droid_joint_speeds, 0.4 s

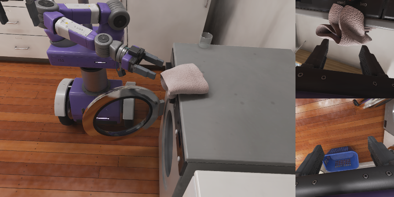R joints -31 17 -2 78 -17 95 28, 402 -88 1039, 0 0 -100, 0 100 0, 94. L joints -63 96 -98 130 -17 1 95, 439 372 897, 38 91 -15, -92 39 4, 66. Torso joints 21. Camera 1048 329 1383, -68 2 -73, -2 100 5

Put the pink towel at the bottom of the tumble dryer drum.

[0.00, 0.00, 0.00, 0.00, 0.00, 0.00, 0.00, 0.00, 0.02, -0.02, 0.02, -0.05, -0.30, 0.09, -0.36, 0.23, 0.000]
